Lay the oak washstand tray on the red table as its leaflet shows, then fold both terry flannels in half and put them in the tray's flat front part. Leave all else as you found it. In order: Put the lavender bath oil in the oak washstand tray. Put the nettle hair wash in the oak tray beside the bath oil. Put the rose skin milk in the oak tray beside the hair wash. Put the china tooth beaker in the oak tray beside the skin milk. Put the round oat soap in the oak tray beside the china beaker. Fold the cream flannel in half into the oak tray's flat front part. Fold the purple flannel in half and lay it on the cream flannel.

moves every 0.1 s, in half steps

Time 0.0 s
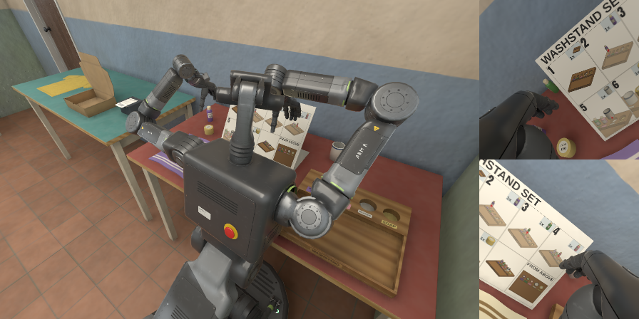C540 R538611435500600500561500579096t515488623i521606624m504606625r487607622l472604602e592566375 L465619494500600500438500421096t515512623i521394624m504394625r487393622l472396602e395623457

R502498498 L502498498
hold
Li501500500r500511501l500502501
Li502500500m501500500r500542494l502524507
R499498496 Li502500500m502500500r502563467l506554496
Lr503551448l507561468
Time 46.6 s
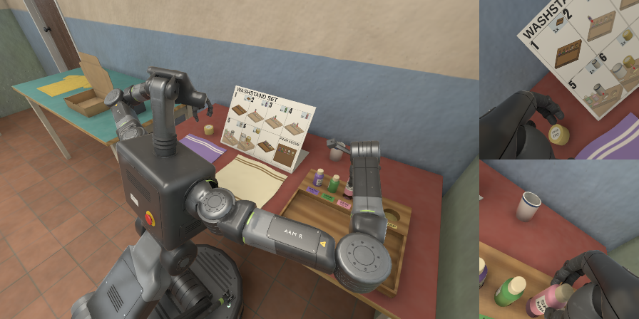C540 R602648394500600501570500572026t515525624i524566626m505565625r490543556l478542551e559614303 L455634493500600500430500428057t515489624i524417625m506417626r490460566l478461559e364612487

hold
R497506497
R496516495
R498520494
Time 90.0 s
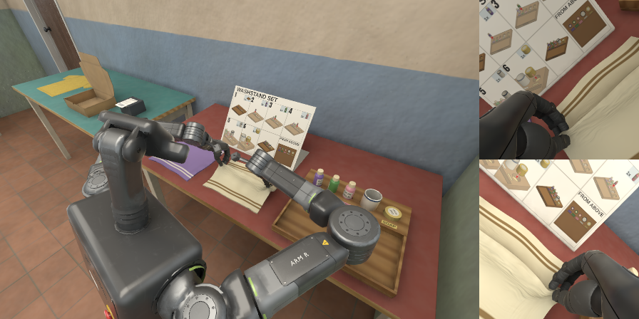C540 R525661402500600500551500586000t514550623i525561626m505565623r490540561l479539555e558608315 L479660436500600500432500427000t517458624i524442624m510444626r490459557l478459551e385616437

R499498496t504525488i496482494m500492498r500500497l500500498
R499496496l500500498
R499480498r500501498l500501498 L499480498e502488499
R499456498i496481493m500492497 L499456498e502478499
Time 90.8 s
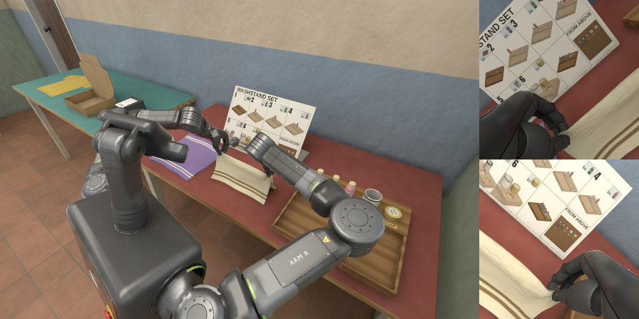C540 R525643401500600500552500586000t514550623i526559626m505565624r490542557l478541551e557599314 L479643436500600500432500427000t517458624i524442624m509444626r490457556l478458551e386609437

R501406498 L501406498
R499422496e487458497 L501420496
R499450496e491470498 L499448496
R499476498e496488499 L499476498
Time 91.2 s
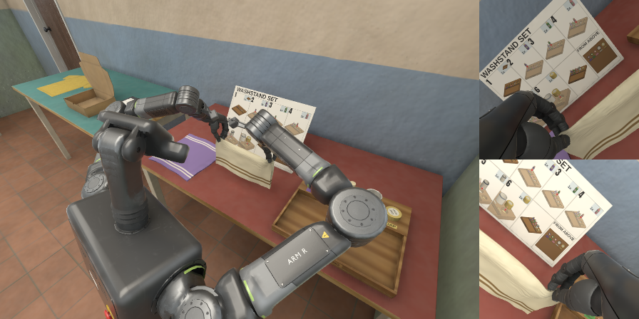C540 R525627401500600500551500586000t514550623i526559626m505565624r490543556l478541551e554591313 L479627436500600500432500427000t517458624i524442624m509444626r490457556l478458551e388603436

R501496498
hold
hold
hold
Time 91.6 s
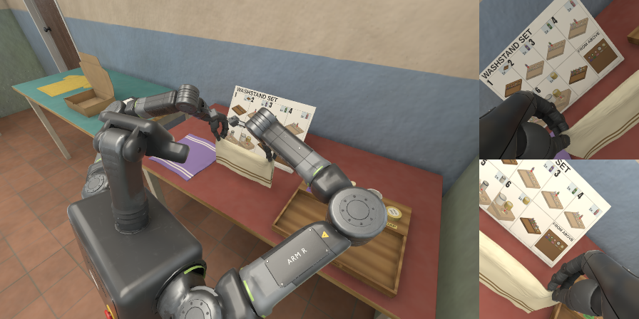C540 R525627402500600500551500586000t514550623i526559626m505565624r490543556l478541551e554591313 L479627436500600500432500427000t517458624i524442624m509444626r490457556l478458551e389603436

hold
hold
R499500496
hold
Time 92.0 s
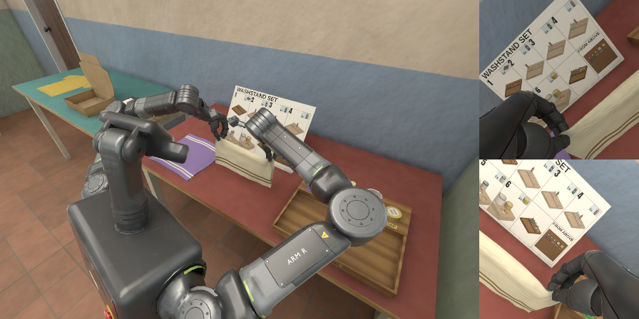C540 R525627401500600500552500586000t514550623i526559626m505565624r490543556l478541551e554591313 L479627436500600500432500427000t517458624i524442624m509444626r490457556l478458551e389603436

hold
hold
hold
hold
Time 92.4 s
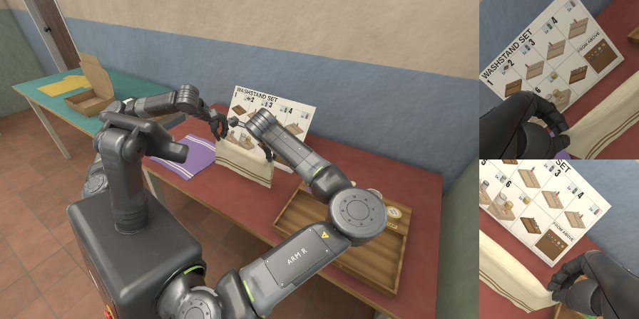C540 R525627401500600500552500586000t514550623i526559626m505565624r490543556l478541551e554591313 L479627436500600500432500427000t517458624i524442624m509444626r490457556l478458551e389603436

hold
hold
hold
hold
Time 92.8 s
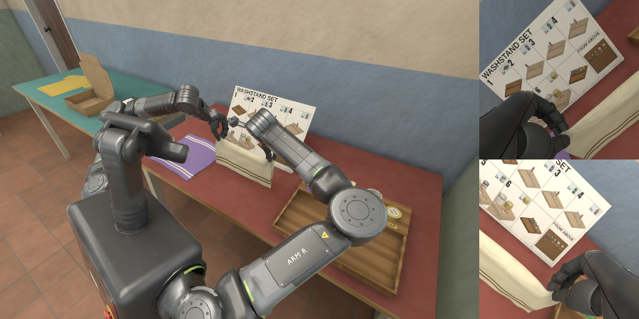C540 R525627401500600500552500586000t514550623i526559626m505565624r490543556l478541551e554591313 L479627436500600500432500427000t517458624i524442624m509444626r490457556l478458551e389603436

hold
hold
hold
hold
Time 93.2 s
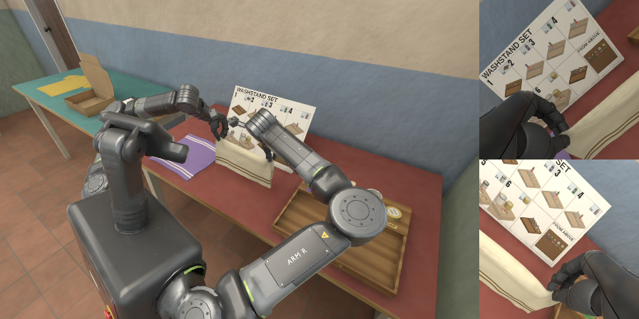C540 R525627401500600500552500586000t514550623i526559626m505565624r490543556l478541551e554591313 L479627436500600500432500427000t517458624i524442624m509444626r490457556l478458551e389603436

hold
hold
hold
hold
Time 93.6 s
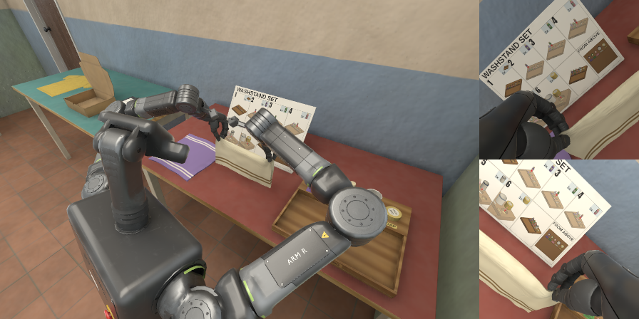C540 R525627401500600500552500586000t514550623i526559626m505565624r490543556l478541551e554591313 L479627436500600500432500427000t517458624i524442624m509444626r490457556l478458551e389603436

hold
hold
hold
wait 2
R515498479 L515498479
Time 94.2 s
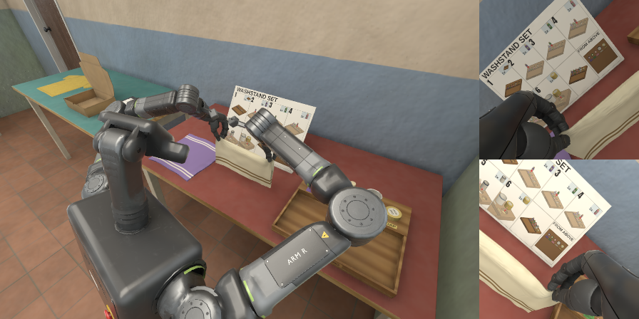C540 R525627401500600500551500586000t514550623i526559626m505565624r490543556l478541551e554591313 L479627436500600500432500427000t517458624i524442624m509444626r490457556l478458551e389603436

R532498460 L532498458
R551498438 L549498436
R560498427 L558498425500498500500e575472502
R565498421 L563498420e584468495
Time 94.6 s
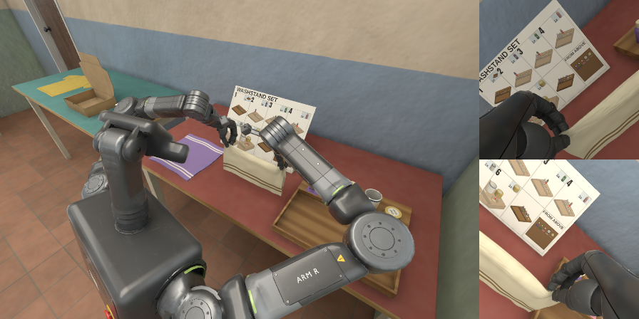C540 R536627389500600500552500586000t514550623i526559626m505565624r490543556l478541551e560594301 L489627424500600500433500426000t517458624i524442624m509444626r490457556l478458551e400599437

R563498422 L563498420e590470489
R563500420500498500500 L561500420e592476487
R563500422 L563500420e594476480
R565498421 L563498420500498500500
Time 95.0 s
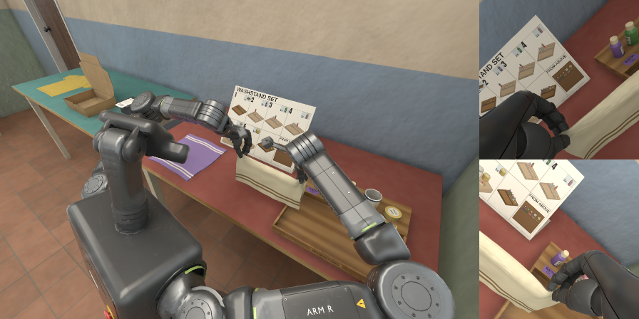C540 R549627373500600500551500586000t514550623i526559626m505565624r490543556l478541551e564599282 L502627408500600500433500426000t517458624i524442624m509444626r490457556l478458551e418593434

R563500422 L561500421
R563500422 L561500421
R564498424e493520415 L561500422
R562498424 L561500422
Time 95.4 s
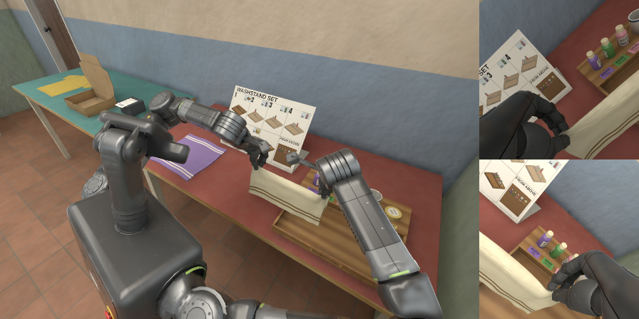C540 R562628357500600500551500586000t514550623i526559626m505565624r490543556l478541551e564604265 L515628392499600500433500426000t517458624i524442624m509444626r490457556l478458551e437590427

R561498422499498498500 L561500422e582482444
R561498422 L559498423499498498500
R562498424 L559498423
R562498424 L559500423
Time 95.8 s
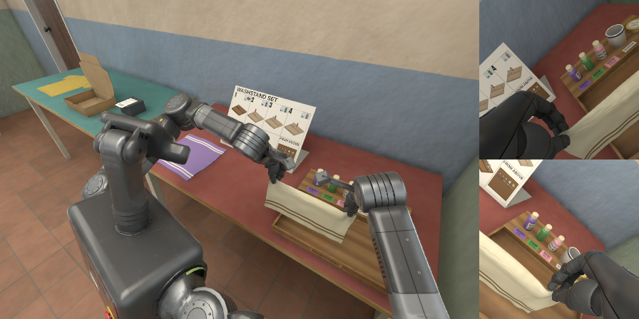C540 R576628342500600500550500587000t514550623i526559626m505565624r490543556l478541551e560609249 L529628375500600500434500425000t517458624i524442624m509444626r490457556l478458551e454587414

R560498425 L559500423e564482424
R562500424500498500500 L559500423e555472416
R561504429 L558502427502498499500e553482414
R555526445 L553526444e548510434
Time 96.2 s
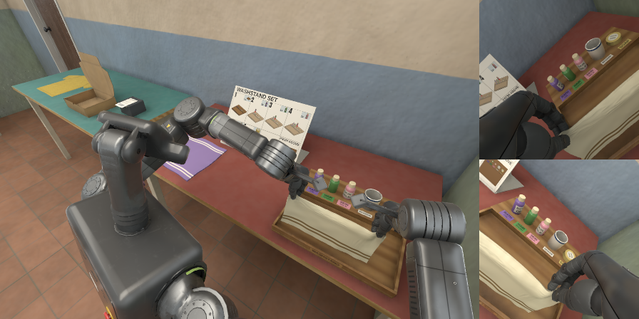C540 R589629326500600501549499587000t514550623i526559626m505565624r490543556l478541551e555613239 L541629360499600501435500424000t517458624i524442624m509444626r490457556l478458551e466583398

R548544470 L547546468e541528455
R542562509 L540562509e527546492
R539566541e507504509 L537568544e518554514
R537566558e521502538 L538568560
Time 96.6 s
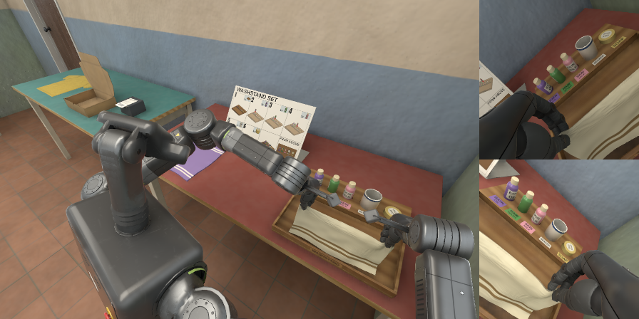C540 R598642329500600500549500587000t514550623i526559626m505565624r490543556l478541551e555614238 L550642363499600501435500424000t517458624i524442624m509444626r490457556l478458551e472591394

R538566560 L538570562499500498500
R540566559 L540566559e511568518
R539566558 L538566560e511580518
R537564556 L535564559
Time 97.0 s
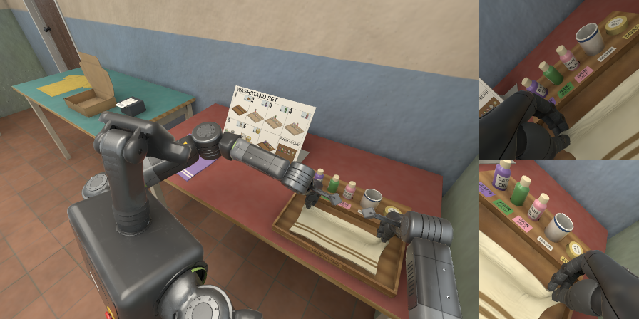C540 R606657341500600500549500587000t514550623i526559626m505565624r490543556l478541551e561616249 L559657375499600500435500424000t517458624i524442624m509444626r490457556l478458551e474604398

R534558553 L534558555e509560502
R527546544 L527546544e508554498
R519534532 L519536532
R509516516 L509518516
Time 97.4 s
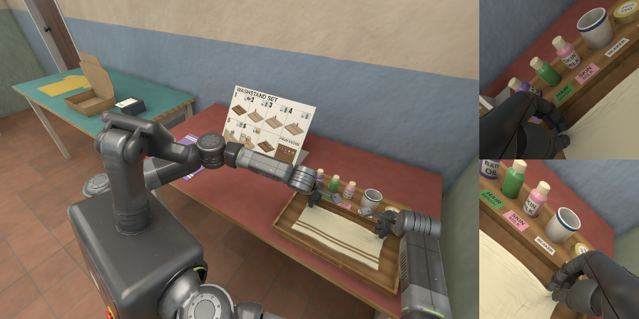C540 R612666350500600500549500587000t514551623i526559626m505565624r490543556l478541551e564619259 L565666383499600500435500424000t517457624i524442624m509444626r490457556l478458551e476615399

R502504506 L502504506
hold
hold
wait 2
L496498501
